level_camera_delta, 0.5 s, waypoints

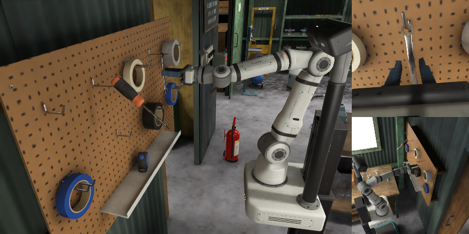R -53 297 1019, -96 -4 28, 27 4 96, 34. Camera 641, -2 44 90, 100 4 0

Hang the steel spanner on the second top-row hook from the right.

R563502482
